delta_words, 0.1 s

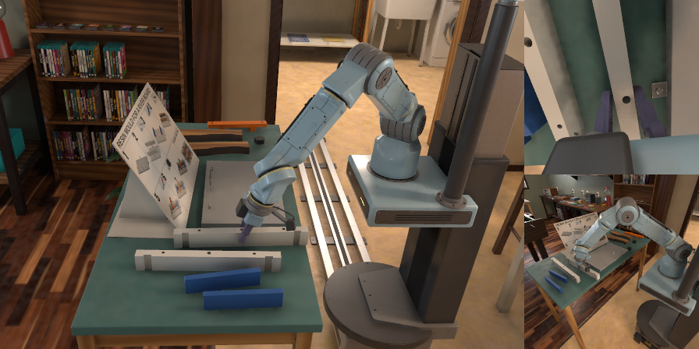R -13 720 954, -36 93 -3, -9 0 100, 28. Base. Camera 1555, 2 49 87, 100 -5 0

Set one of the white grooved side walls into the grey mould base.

R away 2 tipaway 0 close 16 B500500500
